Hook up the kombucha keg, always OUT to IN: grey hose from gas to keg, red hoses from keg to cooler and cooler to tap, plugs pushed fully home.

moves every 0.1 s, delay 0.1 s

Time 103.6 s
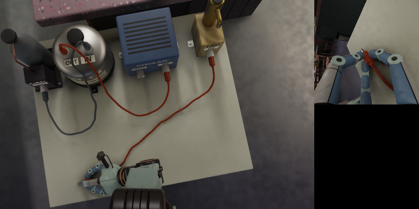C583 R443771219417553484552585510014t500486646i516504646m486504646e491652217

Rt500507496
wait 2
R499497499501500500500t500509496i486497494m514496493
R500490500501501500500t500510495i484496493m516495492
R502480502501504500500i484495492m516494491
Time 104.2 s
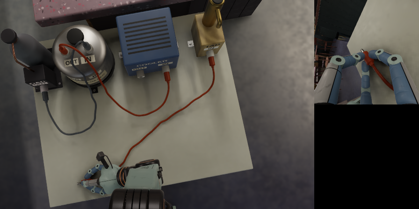C583 R443769219417554485552584511012t500488645i515505646m486505646e491650216

R506473504501508500500i484494492
R512474509499516499500t500508496
R518480514496523499500m516494491
R521485518495527499500
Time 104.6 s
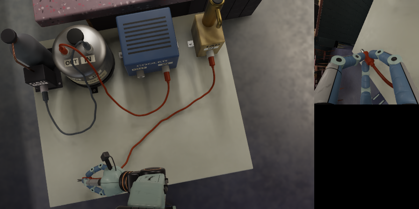C583 R448759223416555504554584497012t500488645i515505646m487505646e495639209

R522489520494528499500
R524491523494528499500
R525493526495528500500
R527495528496527500500
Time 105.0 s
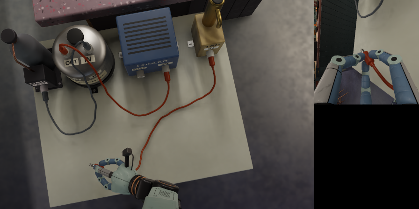C583 R458755234424557533547582468012t500488645i515505646m487505646e499633203

R528497530497527500500
R528499533497526501500m517494491
R528501535498525502500t500507497
R529503537499525502500
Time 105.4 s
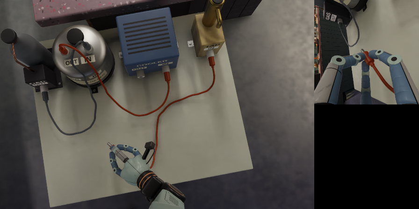C583 R471754249441558557529581449012t500488645i515505646m487505646e501632202

R528504538499525502500
R527506540499525503500i483494491
R525508542500524504500m517495491
R522509545502522504500
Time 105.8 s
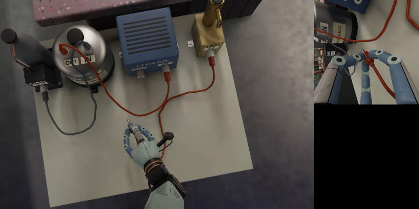C583 R484757266462556574504581441012t500488645i515505646m487505646e500636206

R519509547503519504500
R513508543504513502500
R507506536505507501500i484494492
R502503526504502500500t500509495i484495492m516494492
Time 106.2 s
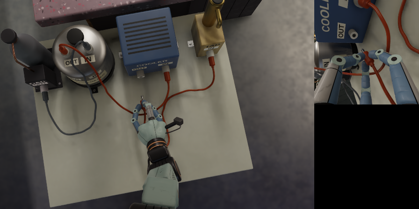C583 R491760285476550583489583446012t500488645i515505646m487505646e499644212

R499501515503500500500
R498500506
R499500502i484494492
hold
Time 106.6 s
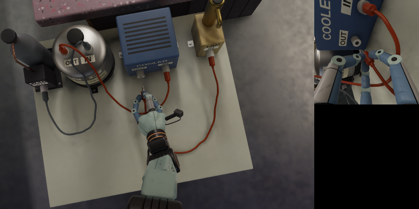C583 R490760289476548584489585448012t500488645i515505646m486505646e498646213

hold
hold
R499499506498498499500
R498497511496497499500
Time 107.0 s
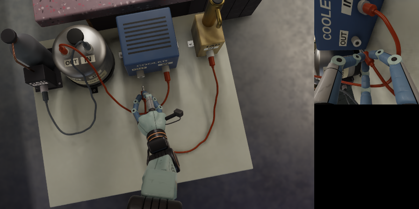C583 R490760289475549584489585448012t500488645i515505646m486505646e498646213

R499496514496497499500
R499497513496497499500
R499499511497498499500
R499499509
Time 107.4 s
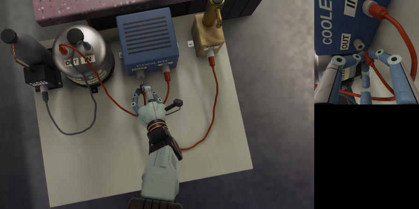C583 R490759295472554579493581442012t500488645i515505646m486505646e498645213

R498500508
R498500507
hold
hold
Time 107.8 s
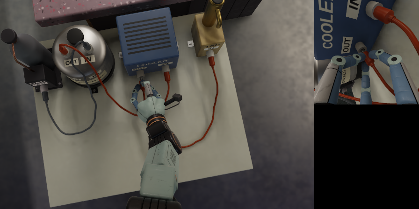C583 R489759298472555579494581442012t500489645i515505646m486505646e498645213

hold
R499500503t500511495i481492490m519492489
R499500505t500515491i475489484m525489483
R498500507t500516491i475488484m526488483
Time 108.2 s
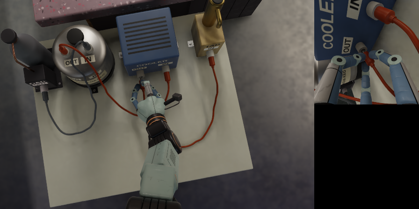C583 R489759298473555579494581442011t500490644i515506646m486505646e498646213

R498500509i474487483
R498501510t500514492m526488483
R498501508
R498500507
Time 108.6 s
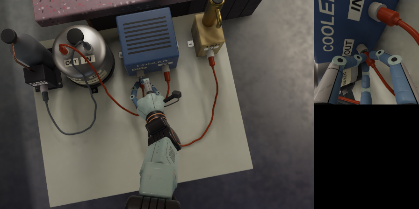C583 R489759300472555579494581442010t500491644i514506646m487505646e498646214

Rm526488482
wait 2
R499500503t500506497i486492493m514494493
R500500500t500499500i499500500m501500500
R501500496t500498500i502501500m498501500
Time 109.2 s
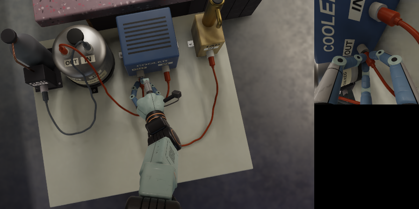C583 R489759300473555579494581442011t500491644i514506646m486505646e498646213

R501500493t500496500i503502500m497502500
R501502493t500492500i505504499m495504499
R501503495t500491502i505505500m495506500
R500503498t500492502i502503501m497504501
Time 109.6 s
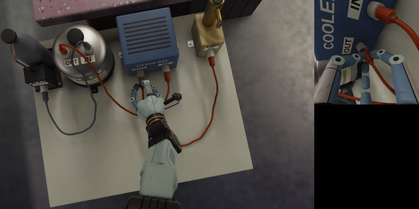C583 R489759298473554579494581442021t500485644i518509646m482508646e498646213

R499502500t500501502i497499501m504500501
Ri496498500m504499500
R500501501i495498500m505498500
Rt500503500i495498500m505497500
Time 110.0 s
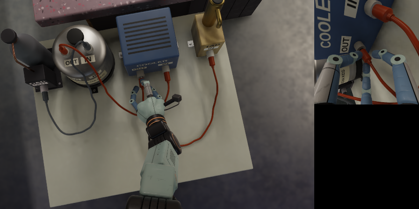C583 R489760297472554579494581442022t500483647i517510647m483509647e498646213

R500500501t500500499i496498500m505497500
Rt500499500i496497500m501500500
Rt500507497i493496496m508495495
Rt500518492i479488487m522488486
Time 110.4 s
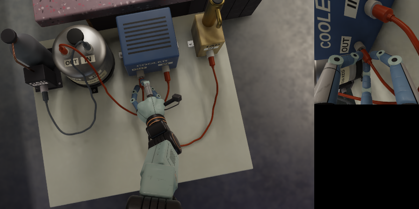C583 R489760298472554579494581442018t500483646i514508647m485508647e498646213

Rt500526485i470483476m532482475
Rt500520489i475486482m526485481
hold
R500501501t500518490m526486482
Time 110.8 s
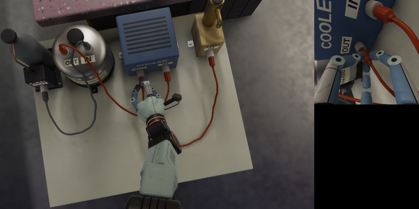C583 R489760298472554579494581442013t500487645i513508646m486507646e498646213

R499501503500499500500
R499501505t500520488i473485480m528485479
R499501508t500522486i470483476m531483475
R498501510t500524485i468481473m534481472
R497501512i467480472m534480471
